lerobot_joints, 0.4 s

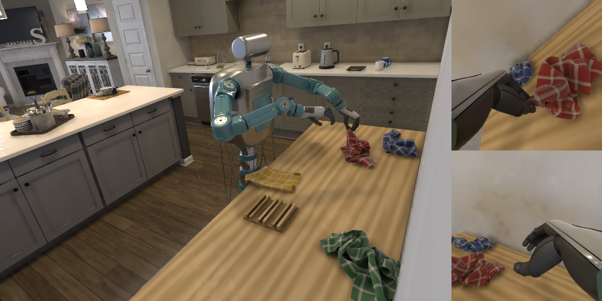R joints 61 60 -55 120 43 -41 73, 542 -158 1124, 30 59 -75, 93 -1 37, 40, tips 15 20 124, 21 75 125, 4 74 126. L joints 67 35 -70 95 32 -77 65, 579 176 959, 3 1 -100, -99 -12 -3, 0, tips 13 -37 125, 17 -51 126, 3 -48 126. Torso joints 356. Base. Camera 928 -1404 1616, -56 71 -43, 81 58 -11
{"right_j1.pos": 61.3, "right_j2.pos": 59.7, "right_j3.pos": -55.5, "right_j4.pos": 120.0, "right_j5.pos": 43.1, "right_j6.pos": -41.4, "right_j7.pos": 73.3, "right_grip.pos": 41, "right_thumb_x.pos": 14.8, "right_thumb_y.pos": 19.8, "right_thumb_z.pos": 124.2, "right_index_x.pos": 21.1, "right_index_y.pos": 74.6, "right_index_z.pos": 125.0, "right_middle_x.pos": 4.0, "right_middle_y.pos": 74.2, "right_middle_z.pos": 125.5, "left_j1.pos": 66.8, "left_j2.pos": 34.8, "left_j3.pos": -69.9, "left_j4.pos": 95.4, "left_j5.pos": 32.4, "left_j6.pos": -77.5, "left_j7.pos": 64.9, "left_grip.pos": 0, "left_thumb_x.pos": 13.3, "left_thumb_y.pos": -37.4, "left_thumb_z.pos": 125.5, "left_index_x.pos": 17.0, "left_index_y.pos": -51.3, "left_index_z.pos": 125.6, "left_middle_x.pos": 3.4, "left_middle_y.pos": -48.0, "left_middle_z.pos": 125.9, "t1.pos": 355.6, "forward.pos": 0.0, "left.pos": 0.0, "turn_left.pos": 0.0}

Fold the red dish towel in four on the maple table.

{"right_j1.pos": 56.9, "right_j2.pos": 59.8, "right_j3.pos": -51.4, "right_j4.pos": 122.1, "right_j5.pos": 36.9, "right_j6.pos": -42.3, "right_j7.pos": 83.8, "right_grip.pos": 41, "right_thumb_x.pos": 14.9, "right_thumb_y.pos": 19.5, "right_thumb_z.pos": 124.3, "right_index_x.pos": 21.0, "right_index_y.pos": 74.6, "right_index_z.pos": 125.0, "right_middle_x.pos": 4.1, "right_middle_y.pos": 74.3, "right_middle_z.pos": 125.5, "left_j1.pos": 73.3, "left_j2.pos": 34.1, "left_j3.pos": -69.6, "left_j4.pos": 99.6, "left_j5.pos": 34.1, "left_j6.pos": -79.7, "left_j7.pos": 62.4, "left_grip.pos": 0, "left_thumb_x.pos": 17.3, "left_thumb_y.pos": -64.2, "left_thumb_z.pos": 114.9, "left_index_x.pos": 19.6, "left_index_y.pos": -34.9, "left_index_z.pos": 119.1, "left_middle_x.pos": 4.7, "left_middle_y.pos": -39.8, "left_middle_z.pos": 121.5, "t1.pos": 354.6, "forward.pos": 0.0, "left.pos": 0.0, "turn_left.pos": 0.0}
